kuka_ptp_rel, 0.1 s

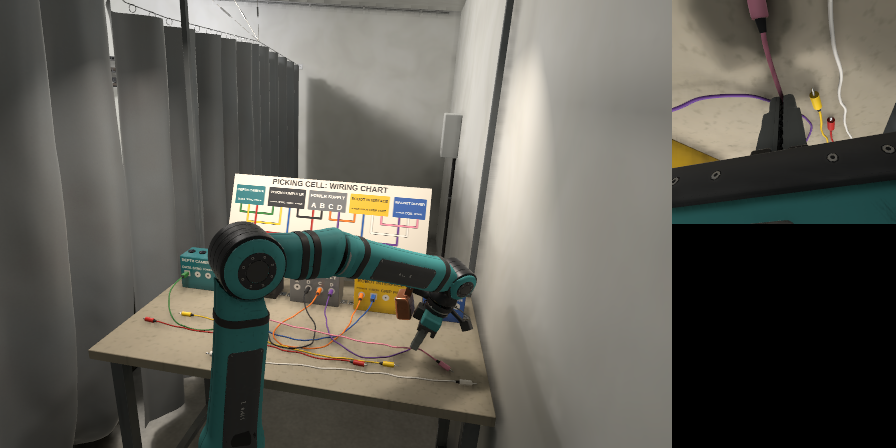R joints 61 0 110 15 84 -135, 368 -426 61, 11 33 -94, -95 32 0, 2. Base. Camera -642 -194 721, 95 -1 -31, 0 -100 3

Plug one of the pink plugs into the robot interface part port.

PTP_REL {A1 -0.21, A2 0.10, A3 0.60, A4 -0.50, A5 -0.98, A6 0.06}
GRIP(0.0)
